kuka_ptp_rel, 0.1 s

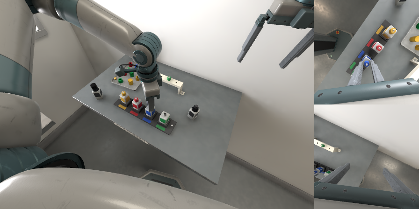R joints 120 42 -103 101 -68 93 -124, 583 -242 268, 0 0 -100, 0 -100 0, 128. L joints 112 32 -114 134 95 -69 -144, 426 124 87, 0 0 -100, 87 48 0, 31. Torso joints 671. Base. Camera 126 17 536, 56 14 -81, 25 -97 0

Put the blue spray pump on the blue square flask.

L: PTP_REL {A1 0.01, A2 0.20, A3 0.02, A4 0.09, A5 -0.06, A6 0.14, A7 0.66}
